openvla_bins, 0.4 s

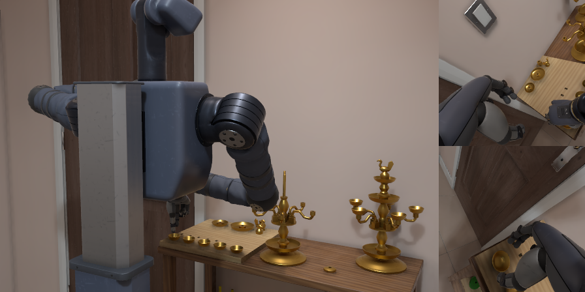R -158 278 1579, 0 99 12, -3 -12 99, 56, tips 15 11 125, 24 82 125, 6 82 126, -10 40 66, -21 39 60. L -176 0 1598, -1 99 11, -84 6 -54, 47, tips 15 -16 124, 24 -78 126, 7 -77 125, -10 -40 66, -22 -39 59. Base. Camera 529, 0 -99 -12

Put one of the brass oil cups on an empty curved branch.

128 133 128 128 128 128 148 128 128 128 128 128 128 128 128 128 128 128 128 128 128 128 128 128 128 128 128 128 125 128 128 128 128 128 128 128 128 128 128 128 128 128 128 128 128 128 128
